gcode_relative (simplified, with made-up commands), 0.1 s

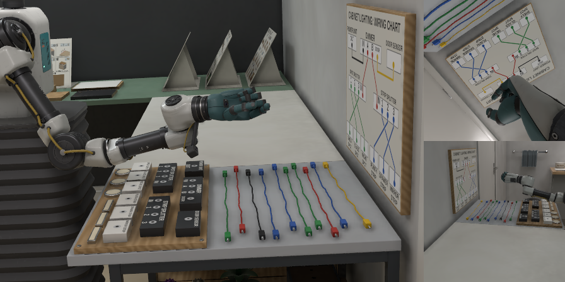R 670 -403 1079, 55 -78 29, 84 52 -17, 11, tips 15 28 125, 15 65 125, 6 44 75, -10 40 66, -22 39 59. Base. Camera 602 -1778 1363, -3 97 -25, 100 2 -6

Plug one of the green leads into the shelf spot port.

G91 G1 X-1.8 Y-9.4 Z-9.6 A6.4 B0.0 C-3.9 S11.5
